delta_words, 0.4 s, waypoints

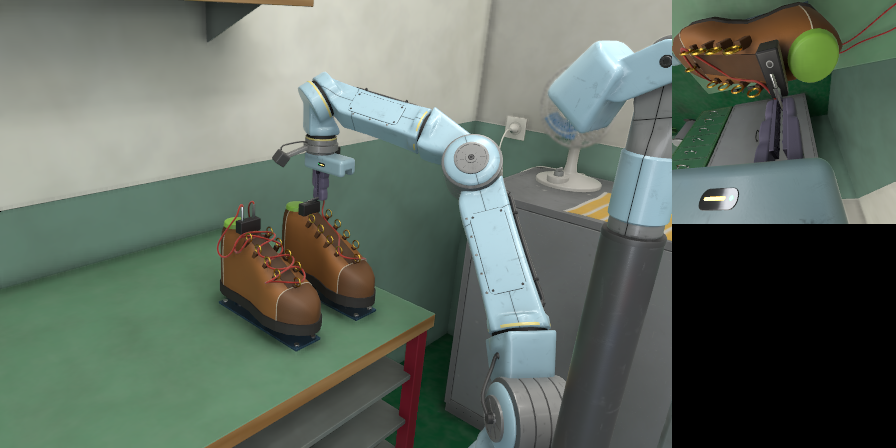R -17 359 1120, 1 100 1, -72 0 69, 5. Base. Camera 563, 2 36 93, 100 -5 0

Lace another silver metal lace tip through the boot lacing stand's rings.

R right 43 up 32 away 14 tipaway 13 cw 2 tipleft 2 close 4 B500500500
